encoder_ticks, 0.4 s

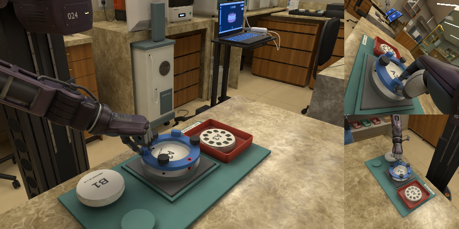R joints 60 74 -101 110 -28 -4 97, 441 -223 79, 25 21 -94, 74 58 33, 2, tips 13 28 104, 14 48 105, 5 38 53, -9 36 47, -18 35 43. Torso joints 780. Base. Camera 699 -678 427, -34 82 -45, 92 39 0
2730,2893,894,3297,1732,1998,3147,2,13,28,104,14,48,105,5,38,53,-9,36,47,-18,35,43,780,0,0,2048

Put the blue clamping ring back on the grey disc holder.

2694,2892,926,3301,1716,1979,3149,0,15,45,99,17,31,98,5,38,53,-9,35,47,-18,35,42,781,0,0,2048
